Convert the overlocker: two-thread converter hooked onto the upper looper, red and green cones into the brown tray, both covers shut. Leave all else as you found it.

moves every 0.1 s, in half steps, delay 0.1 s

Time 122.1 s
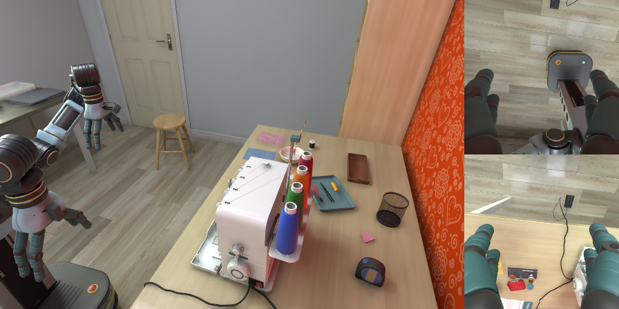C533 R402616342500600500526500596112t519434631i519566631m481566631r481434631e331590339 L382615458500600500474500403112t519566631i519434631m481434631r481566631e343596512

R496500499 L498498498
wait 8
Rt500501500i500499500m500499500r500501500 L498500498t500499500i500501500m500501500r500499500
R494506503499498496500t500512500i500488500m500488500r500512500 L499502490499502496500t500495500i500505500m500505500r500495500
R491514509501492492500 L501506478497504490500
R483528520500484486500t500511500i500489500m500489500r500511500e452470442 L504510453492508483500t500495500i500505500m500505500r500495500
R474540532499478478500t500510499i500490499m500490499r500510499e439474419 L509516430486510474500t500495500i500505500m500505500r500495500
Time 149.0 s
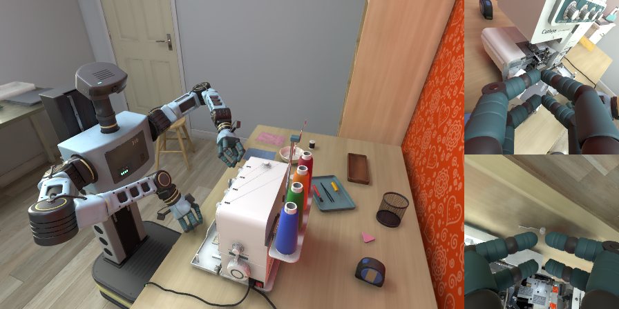C533 R464683414555583489488521597007t519489609i519511609m481511609r481489609e389617361 L496639449521541411416461463000t519505630i519492630m481493630r481506630e459618571

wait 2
R498500500500502500500
R498502498500504500500
R498502498500508500500
R500502498500510500500
R500502498500510500500
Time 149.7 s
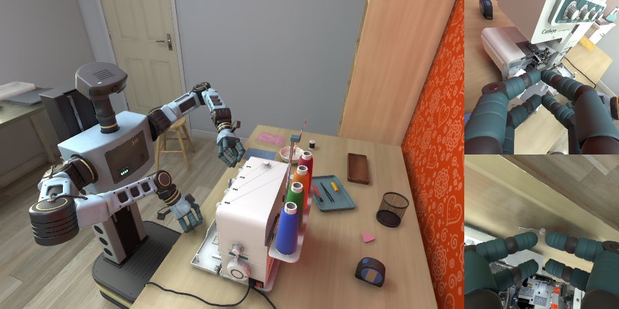C533 R464683413555583488490521597007t519489609i519511609m481511609r481489609e389617361 L496639449521541411416461463000t519505630i519492630m481493630r481506630e459618571

R500502498500510500500
R500502498500510500500
R500502498500512500500
R500502500500512500500
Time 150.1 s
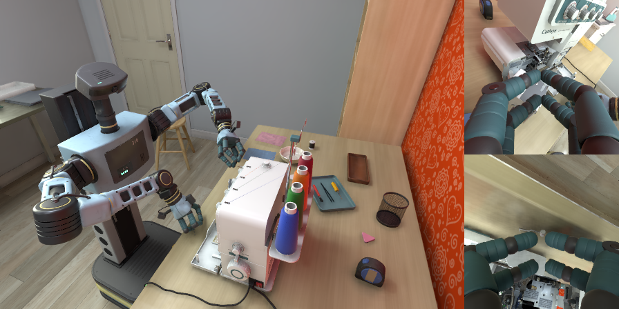C533 R464683413554583485495521598007t519489609i519511609m481511609r481489609e391618362 L496639449521541411416461463000t519505630i519492630m481493630r481506630e459618571

R500502500500512500500
R500502498500510500500
R498502498500510500500
R498502498500508500500
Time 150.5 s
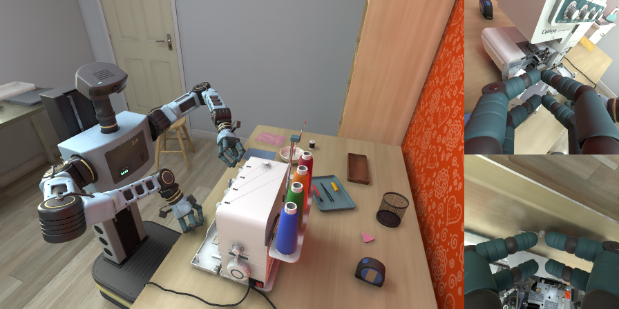C533 R464684413552583481502521598007t519489609i519511609m481511609r481489609e393618363 L496639449521541411416461463000t519505630i519492630m481493630r481506630e459618571

R498502498500506500500e507494507
R498504500500504500500i500501500
R498504500
R498498500
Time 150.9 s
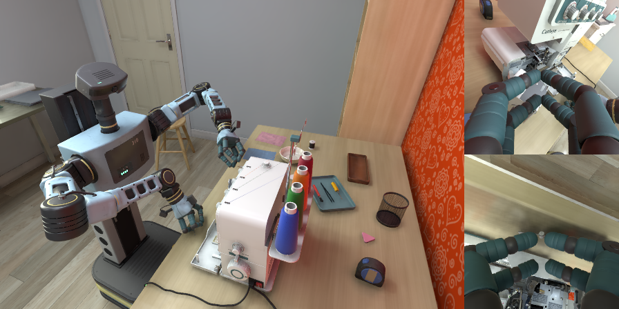C533 R464684413551583479506521598006t519489609i519511608m481511609r481489609e394617364 L496639450521541411416461463000t519505630i519492630m481493630r481506630e459618571

hold
Ri500502502
Ri500502502
hold
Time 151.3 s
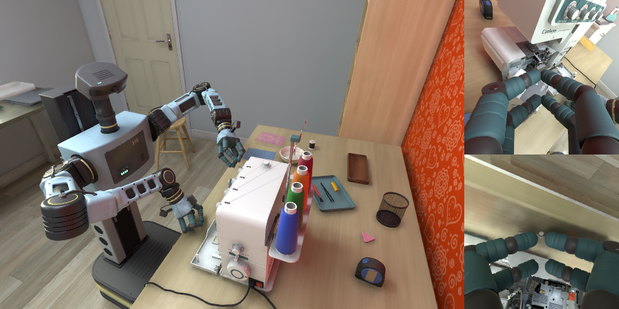C533 R464684413551583479507521598006t519489609i519511609m481511609r481489609e394617364 L496639449521541411416461463000t519505630i519492630m481493630r481506630e459618571

hold
R498500498t500505500i500496501m500495500r500505500
R498502498i500495500
Rt500505500m500495500
Rt500504500i500495500m500496500r500505500
Rt500503498i500496497m500495497r500504497
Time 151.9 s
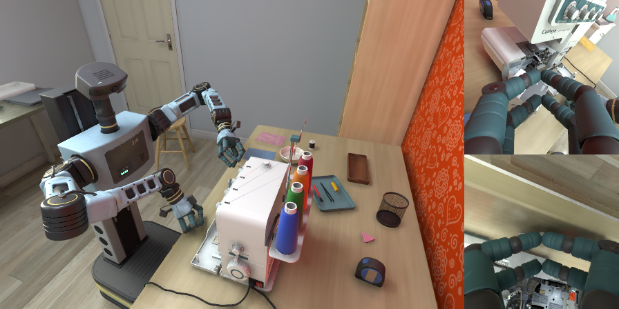C533 R464684413551583479506521598000t519493609i519507609m481507609r481493609e394617364 L496639449521541411416461463000t519505630i519492630m481493630r481506630e459618571

Rm500496497r500504497
R498500498
Rt500503498i500495497m500495497r500504497
Rt500504498r500505497
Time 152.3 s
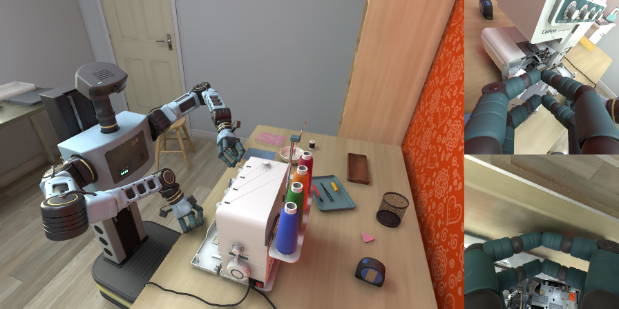C533 R464684413551583479507521598000t519494609i519507609m481506609r481494608e394617364 L496639449521541411416461463000t519505630i519492630m481493630r481506630e459618571

Ri500494496m500494496
Rt500504497i500493496r500506496
Rt500505496i500492494m500493495r500507495
hold
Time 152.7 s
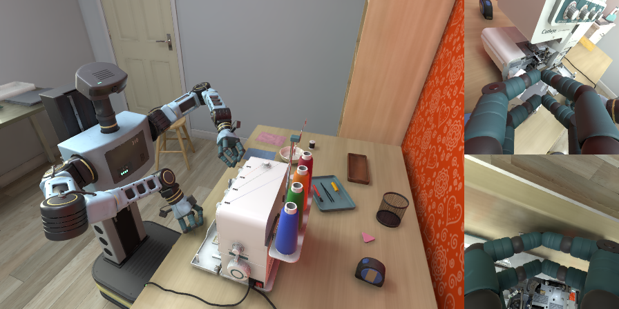C533 R464684412551583479507521598000t519494609i519507609m481506609r481494608e394617364 L496639449521541411416461463000t519505630i519492630m481493630r481506630e459618571

Ri500491494m500492494r500508495
R498496500t500506496i500491493r500508494
R498490500
R498484500
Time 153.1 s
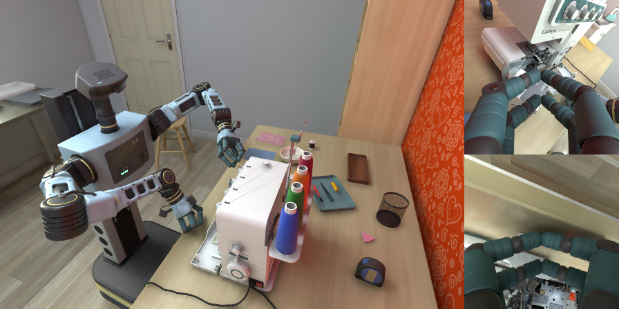C533 R464684412551583479507521598000t519494609i519507609m481505609r481495608e394617364 L496639449521541411416461463000t519505630i519492630m481493630r481506630e459618571

R498480500
R498482500
hold
hold
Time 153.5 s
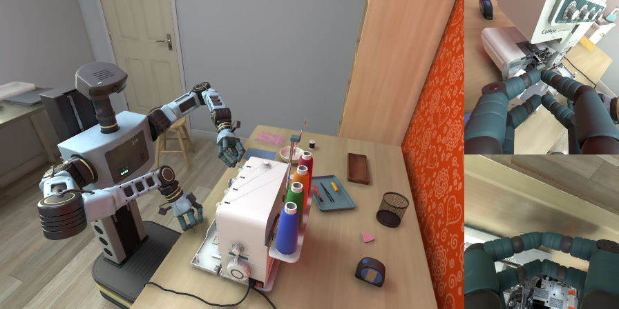C533 R464681413551583479506521598000t519494609i519507609m481505609r481495608e393616364 L496639449521541411416461463000t519505630i519492630m481493630r481506630e459618571

hold
hold
R498486498498498498500 L500498500499498506500
R498472498496494501500 L502496498496496515500
R498456498486482502500 L504494497494492529500
